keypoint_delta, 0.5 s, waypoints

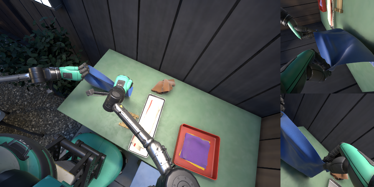R -65 602 327, 5 97 25, 20 -26 95, 0, tips 14 43 125, 24 51 126, 3 52 127, -12 47 122, -27 49 109. L -275 606 429, 33 48 81, -93 0 37, 0, tips 13 -41 124, 21 -49 125, 3 -49 126, -13 -47 122, -28 -49 109. Base. Camera 1560, 5 90 43, 100 -5 0

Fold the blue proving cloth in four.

R483534465500500499500500499t504524490i496487494m502491495r500500500l500500500 L483527468498512493498512493t504478491i499511496m501508496r500499500l500500500 B500500500
